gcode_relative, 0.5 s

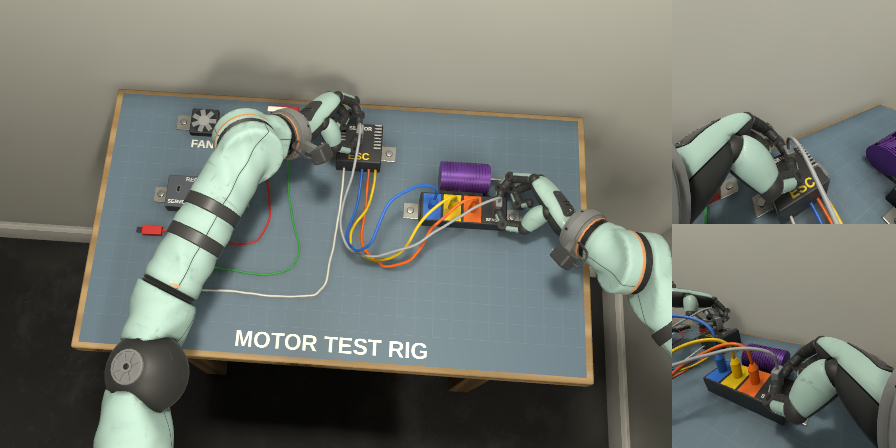R 687 -195 30, 5 75 -66, 100 1 9, 4, tips 19 27 91, 16 48 92, 5 38 53. L 781 -6 50, -9 -65 -76, -99 14 -1, 4, tips 17 -27 90, 16 -49 91, 5 -38 52. Base. Camera 343 9 979, 31 1 -95, 3 -100 -1

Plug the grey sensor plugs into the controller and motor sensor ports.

T1 G91 G1 X-0.1 Y0.3 Z0.1 A0.0 B0.0 C0.0 S0.0
T2 G91 G1 X-0.6 Y-0.8 Z-5.2 A-0.2 B-1.3 C-1.3 S0.0
T2 M100 (thumb) -0.1 0.0 -1.0
T2 M100 (index) 0.1 0.0 -0.9
